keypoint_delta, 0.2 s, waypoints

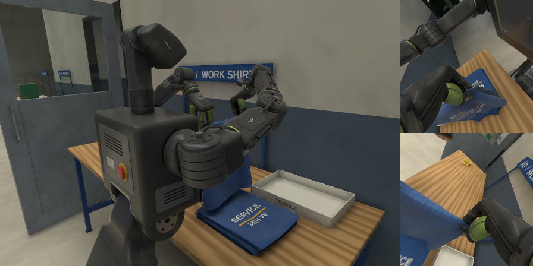R 161 227 1062, 0 100 1, -64 -1 77, 3, tips 15 29 124, 21 48 125, 4 47 125, -12 47 122, -28 49 109. L -4 228 897, 0 100 0, -68 0 74, 3, tips 14 -33 125, 22 -51 126, 2 -50 125, -13 -48 122, -27 -49 109. Base. Camera 619, -1 26 96, 100 3 0

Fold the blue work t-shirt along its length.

R499497502498501503504501496t504536484i498480490m501489494r500500500l500500500 L500498501503500497497500503t506458479i497523488m503510494r500502499l500500500 B500500500
